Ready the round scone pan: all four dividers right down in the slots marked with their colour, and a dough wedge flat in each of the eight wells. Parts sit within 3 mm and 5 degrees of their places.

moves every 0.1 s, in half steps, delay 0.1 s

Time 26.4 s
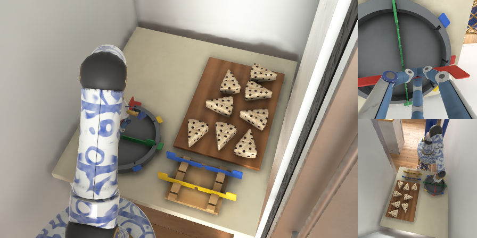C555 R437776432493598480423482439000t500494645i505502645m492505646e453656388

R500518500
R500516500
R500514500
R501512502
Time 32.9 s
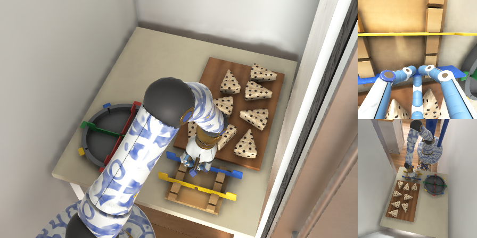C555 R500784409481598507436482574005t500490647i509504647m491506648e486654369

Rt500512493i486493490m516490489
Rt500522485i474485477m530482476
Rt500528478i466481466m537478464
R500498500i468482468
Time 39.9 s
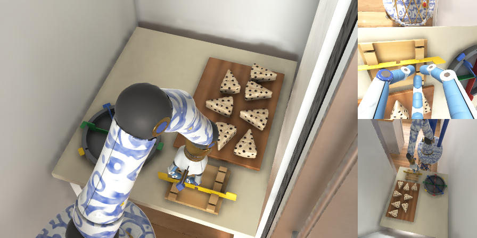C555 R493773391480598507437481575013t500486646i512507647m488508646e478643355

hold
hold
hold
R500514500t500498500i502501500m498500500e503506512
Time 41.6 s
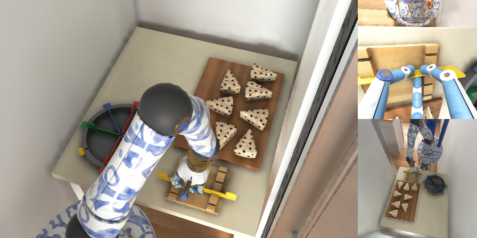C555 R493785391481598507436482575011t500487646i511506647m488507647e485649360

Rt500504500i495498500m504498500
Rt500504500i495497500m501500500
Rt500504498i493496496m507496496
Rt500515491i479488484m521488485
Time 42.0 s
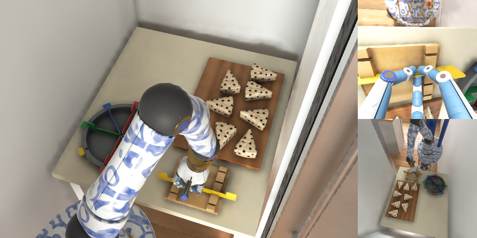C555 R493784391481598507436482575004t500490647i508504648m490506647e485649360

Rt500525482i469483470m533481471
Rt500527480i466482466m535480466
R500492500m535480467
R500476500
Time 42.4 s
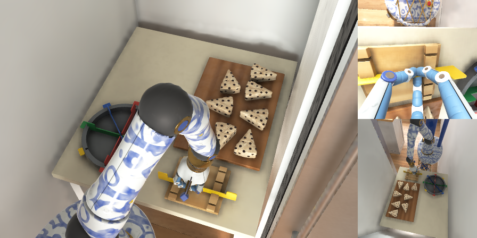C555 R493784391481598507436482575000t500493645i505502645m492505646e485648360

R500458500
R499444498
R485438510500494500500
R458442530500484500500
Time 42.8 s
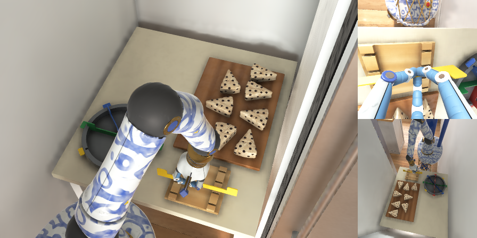C555 R493775391481598507436482574000t500493645i505502645m492505646e477642355

R430456550498474501500
R413472564498468501500
R405482570500464500500
R401490572500464500500
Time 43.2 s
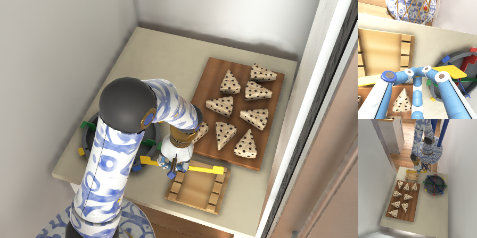C555 R477766403480598502422483560000t500493645i505502645m492505646e467639358

R401496572501464502500
R402502574501462502500
R402506574500462500500
R402512574500464500500
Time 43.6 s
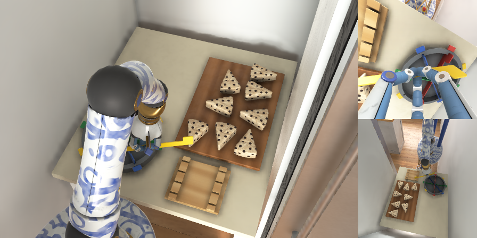C555 R458766416480598497410483539000t500493645i505501645m492505646e463642366

R409518569501466502500
R419524563501470502500e473538561
R440526547501478502500e475534550
R464526529501486502500
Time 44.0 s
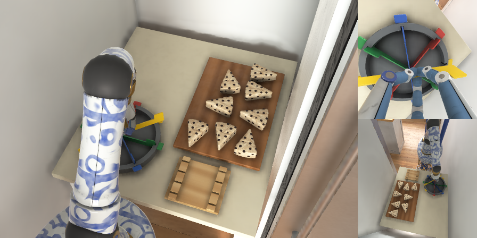C555 R438769430482598492403483515000t500493645i505502645m492505646e457649380

R486520512503494501500
hold
R500500500
R500498500500500500500
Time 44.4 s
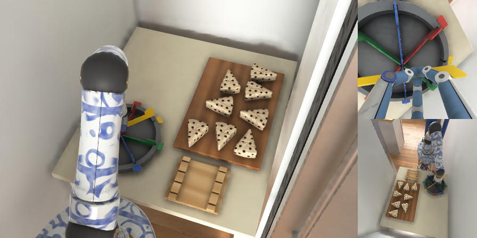C555 R433774434482598491402483508000t500493645i505502645m492505646e455653385

hold
hold
R500512500499502503500
R498524501499504506500
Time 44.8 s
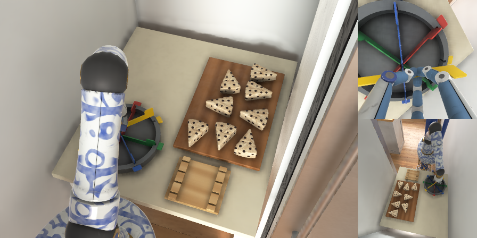C555 R433774434482598491402483508000t500493645i505502645m492505646e455653385

R498526501
R502520499
R502516499
R502514499
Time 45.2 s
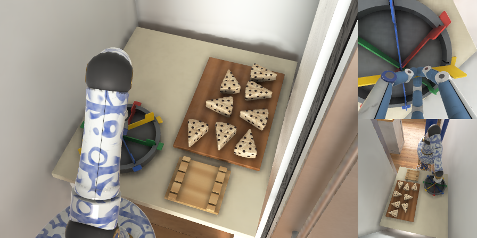C555 R432778434479597491402480510000t500493645i505501645m492505646e456656387

R503512501
R503508501
R501510502
R500512500501500497500
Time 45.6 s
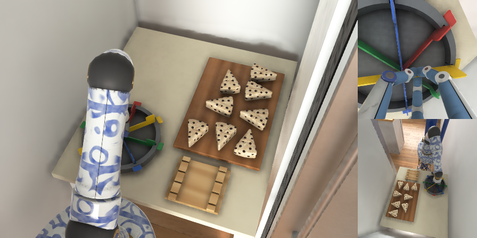C555 R433781434479597491402480510000t500493645i505502645m492505646e457658389

R499514498
R499514498502500496500
R500512500
R500508500
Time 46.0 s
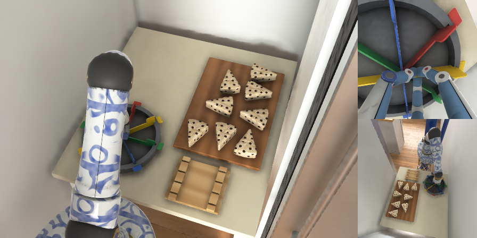C555 R433785434481598492402482510000t500493645i505502645m492505646e455659391

hold
hold
R500500500t500520487i473486477m527484478
R500498500t500507496i490495494m510494494
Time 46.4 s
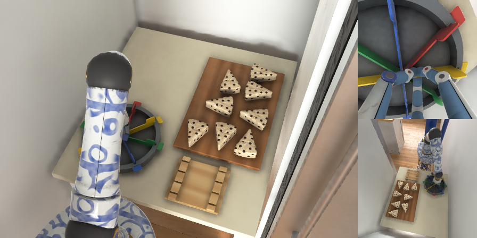C555 R432785434482598492402482510000t500493644i505502645m492505646e455660391

R500494500t500499500i501500500m499500500
R500488500t500499500i501501500m499501500
R500468500t500499499i501501499m499501499
R500454500t500499499i501501499m499501499
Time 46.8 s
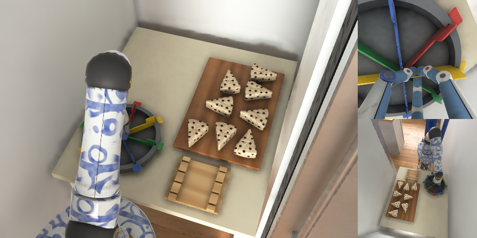C555 R432783434482598492402482510003t500491645i507503646m489506647e455659390

R500468500t500498499i502501499m499501499
R500488500t500499500i502501500
Rt500499500i503502500
Rt500498501i504503501m499500500
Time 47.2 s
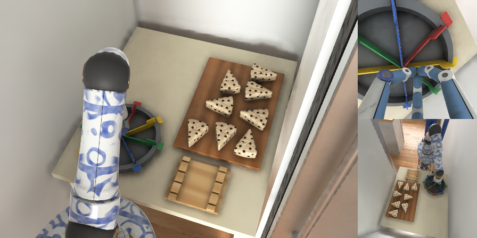C555 R433778435482598492402482510007t500489644i509504645m488507646e455655387

Rt500497502m499500501
R502494499502502499500t500491502i507505501m494503501
R507480500506504498500t500487501i511507501m490506501
R522468500517508501500t500483501i514509501m486508501
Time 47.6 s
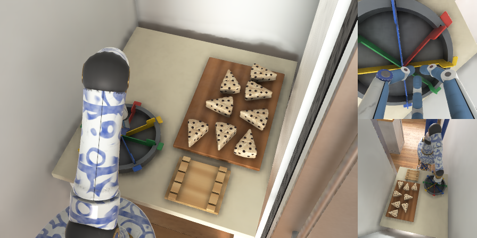C555 R433777434482598493402483511017t500483646i514508646m486508646e455655386

R543462503533514500500t500482500i516510500m484509500
R573462505544522495500t500484500i514508500m486508500
R595464507552532492500t500490500
R612470510547540491500i505503500
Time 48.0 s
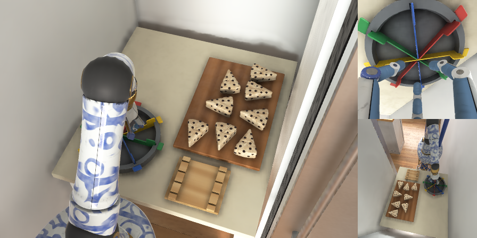C555 R445769436485596521404481519057t500463647i531518646m469518647e458646374

R620478512531544489500
R622486515513544491500
R622492518500544493500
R624502522483544499500
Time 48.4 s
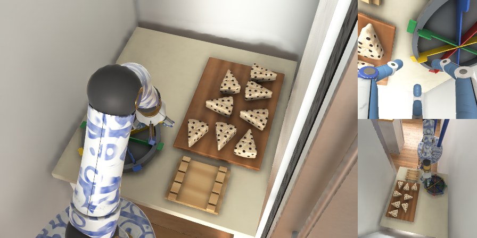C555 R475764441503591541414481548063t500460647i534520646m466520647e463642366

R622508523466542506500
R611516520454538511500e506558582
R590524517454530513500
R559528514463520512500
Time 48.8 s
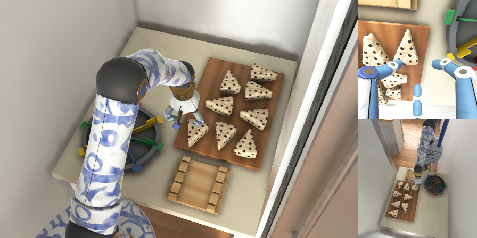C555 R498768444503599512432494573063t500460647i534520646m466520647e466654382

R533530507476512506500
R514522503488506503500
hold
R502502499
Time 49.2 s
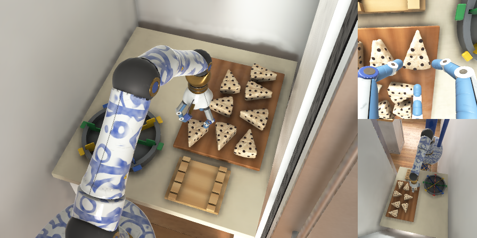C555 R503772445500600500437500577063t500460647i534520646m466520647e469662388

hold
hold
R496510493
R494520487500502500500
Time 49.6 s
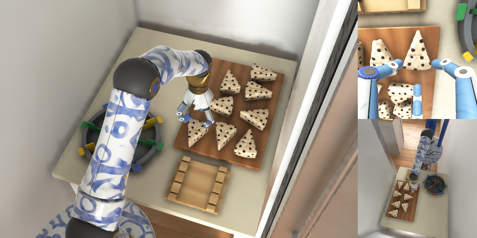C555 R502773444500600500437500577063t500460647i534520646m466520647e469662388

R496530486
R497534488502502499500
R497530492
R499520498
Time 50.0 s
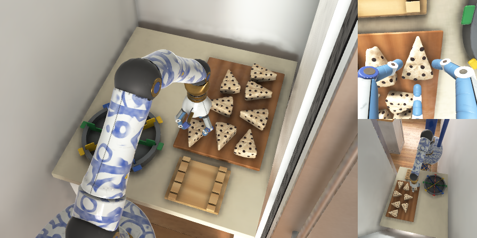C555 R502780442500600501438500578063t500460647i534520646m466520647e470663389

hold
R500502500
hold
hold
Rt500503500i498499500m503498500
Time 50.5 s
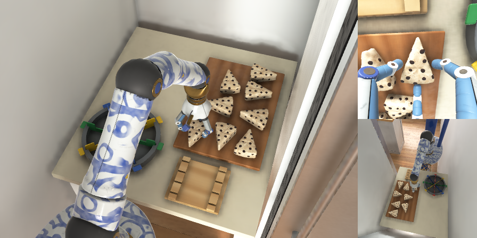C555 R502781442501600501438500578063t500460647i534520646m466520647e470664390

Rt500509500i493496500m508496500
Rt500503500i499499500m502499500
Rt500505499i494496499m506496499
Rt500505498i492496498m507495497
Rt500506498i492495498
R500496500m507496498
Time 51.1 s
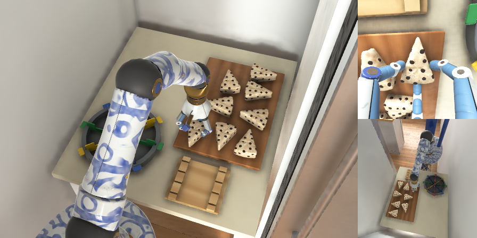C555 R502781442500600501438500578052t500466646i530517646m471517646e470664390

R500482500
R497466499500502500500
R491450497500510500500t500505499
R481444493498522501500
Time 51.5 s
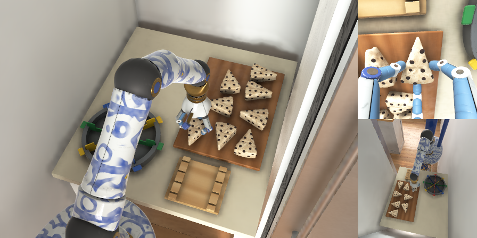C555 R501778442501600501438500579051t500466646i529517646m471516646e469662388

R463452488500542500500
R449466483499558498500
R442478481499566498500
R441486479498568501500
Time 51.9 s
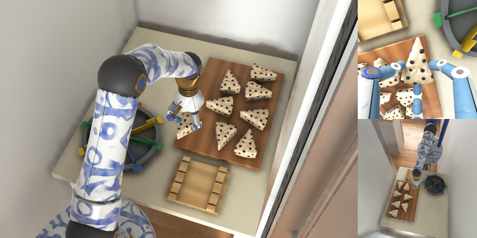C555 R494768440501600501463500593050t500467646i529516646m472516646e461654384

R442490478498570501500
R444492480500568500500
R441494479500568500500e447484489
R441494479500568500500
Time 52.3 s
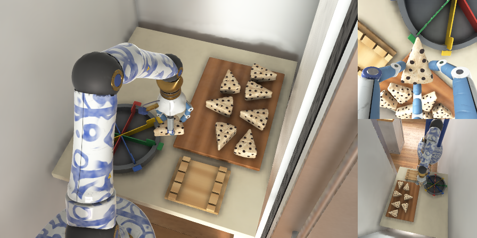C555 R480765434501600501520499598050t500467646i529516646m472516646e448648380

R442498481500568500500
R442500481498568501500
R441504479498568501500
R441508479498568501500
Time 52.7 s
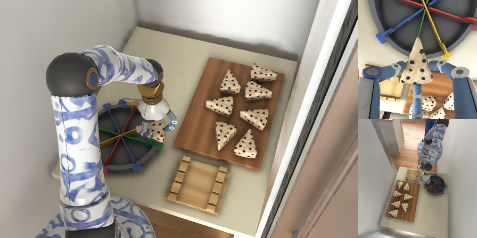C555 R467765430501600500566500575050t500467646i529516646m472516646e438646377

R444512480500566500500
R450516482500558500500
R465518487500542500500
R480518492498524501500
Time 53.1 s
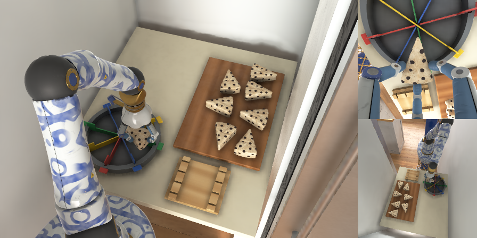C555 R457768426500600500591500542050t500467646i529516646m472516646e431646376

R493512497498510501500
hold
hold
Ri494498499
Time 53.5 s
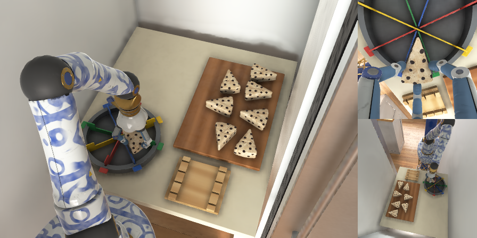C555 R454771425500600499595500531049t500467646i529516646m472516646e429647377

R500500500502500499500
R502514496503498498500
R505528492504498499500
R504540495503498501500
R502544499
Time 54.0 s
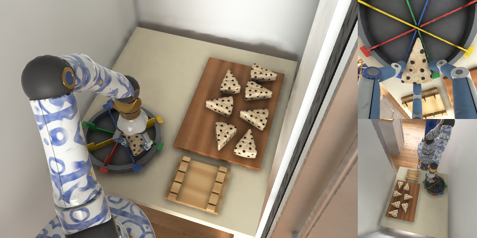C555 R454774424501600501595499532049t500467646i528516646m472516646e430648378

R500536500
R500522500
R499510498
hold
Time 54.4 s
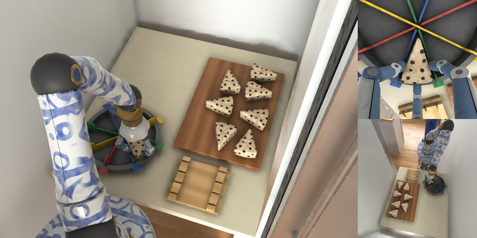C555 R455782424501600501594499533049t500467646i528516646m472516646e432652383

R500500500
hold
Rt500503499i495498498m504498499
R500498500t500501500i498499500m501499500
Rt500499500i501500500m499500500
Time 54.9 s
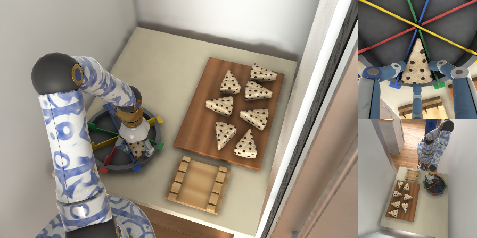C555 R455782424500600501594499533050t500467646i528516646m471516646e432652384

R500498500t500498500i501501500m499501500
Rt500498500i502501500m499501500
Rt500498500i503502500m498501500
Rt500498500m498501500
